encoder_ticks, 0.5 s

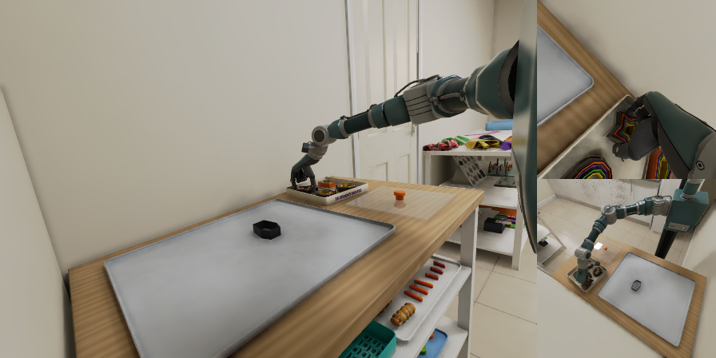R joints 90 59 -105 57 99 -42 -4, 666 -476 888, -2 -2 -100, 100 0 -2, 41, tips 14 8 124, 14 83 125, 6 44 65, -10 42 57, -22 41 52. Torso joints 662. Base. Camera 128 314 1147, 65 -73 -21, -75 -65 -12
3071,2719,852,2696,3175,1576,2005,41,14,8,124,14,83,125,6,44,65,-10,42,57,-22,41,52,662,0,0,2048

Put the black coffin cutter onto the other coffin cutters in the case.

3121,2737,863,2733,3171,1522,1985,52,14,1,124,14,92,125,6,44,73,-10,41,64,-21,39,59,662,0,0,2048
